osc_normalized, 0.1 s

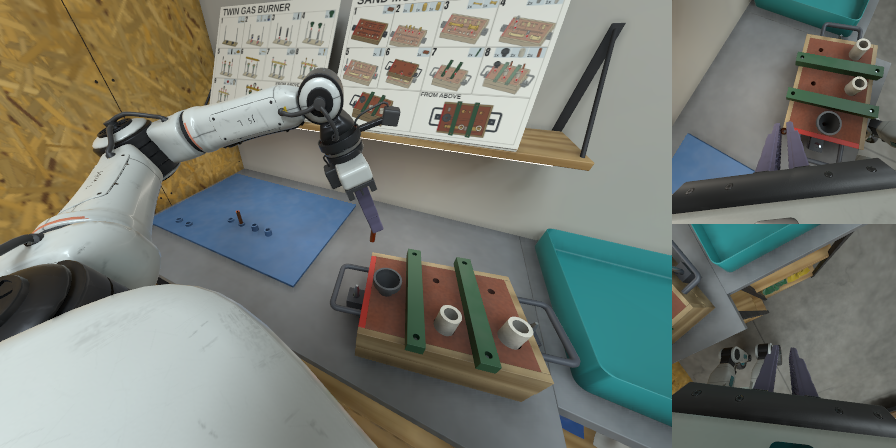R 330 -300 198, 0 0 -100, -26 -97 0, 20. L 456 265 190, 32 -24 -92, -62 -79 0, 11. Base. Head 45 38. Camera 132 61 479, 56 55 -61, 70 -71 0

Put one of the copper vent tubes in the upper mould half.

[0.000, 0.000, 0.000, 0.000, 0.000, 0.000, 0.69, 0.041, -0.144, -0.006, 0.002, 0.003, -0.034, 1.00, 0.000, 0.000, 0.000, 0.000, 0.000]
